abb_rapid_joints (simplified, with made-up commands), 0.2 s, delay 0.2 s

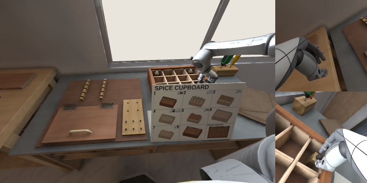R joints 87 81 -108 86 -107 81 -56, 557 -567 90, 0 0 -100, -13 -99 0, 12, tips 15 31 134, 17 71 136, 7 47 80, -11 44 71. L joints 11 79 3 117 66 -77 34, 567 530 223, 0 0 -100, -100 -8 0, 24, tips 15 -30 134, 26 -70 135, 6 -70 136, -11 -44 71. Torso joints 685. Base. Head -13 46. Camera 133 -18 585, 67 -16 -72, -23 -97 0
T_ROB_R: MoveAbsJ [86.7,81.1,-108.4,86.5,-106.7,80.9,-56.0], v10, fine, tool0;
T_ROB_R: g_MoveTo 12.0;
T_ROB_R: Set_thumb [15.3,31.2,134.4];
T_ROB_R: Set_index [16.6,71.4,135.8];
T_ROB_R: Set_middle [6.8,47.4,79.7];
T_ROB_R: Set_ring [-10.6,43.7,71.5];
T_ROB_L: MoveAbsJ [11.3,78.8,3.1,116.6,65.5,-76.5,34.2], v10, fine, tool0;
T_ROB_L: g_MoveTo 24.3;
T_ROB_L: Set_thumb [15.2,-29.9,133.8];
T_ROB_L: Set_index [26.1,-70.4,135.5];
T_ROB_L: Set_middle [6.5,-70.3,135.6];
T_ROB_L: Set_ring [-10.6,-43.7,71.2];
Set_torso [685.2];
Set_base [0.0,0.0,0.0];
Set_head [-13.1,46.0];

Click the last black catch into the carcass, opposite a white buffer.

T_ROB_R: g_MoveTo 2.2;
T_ROB_R: Set_thumb [16.7,38.4,134.4];
T_ROB_R: Set_index [17.7,64.0,135.9];
T_ROB_R: Set_middle [6.7,47.5,79.8];
T_ROB_R: Set_ring [-10.7,43.5,70.8];
T_ROB_L: g_MoveTo 24.2;
T_ROB_L: Set_thumb [14.9,-30.1,133.8];
T_ROB_L: Set_ring [-10.6,-43.7,71.3];
